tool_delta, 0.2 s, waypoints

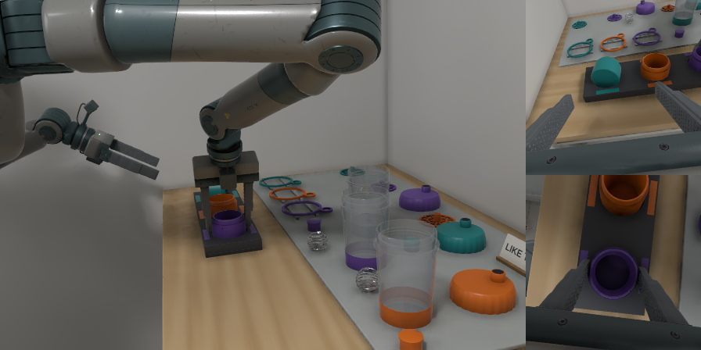R -102 377 1020, -7 93 35, 98 1 18, 73. L -302 295 1236, 85 50 17, 19 0 -98, 128. Base. Camera 427, -2 26 96, 100 7 0

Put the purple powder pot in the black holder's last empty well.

R499500502500500500497 L500500500500500500500 B500500500
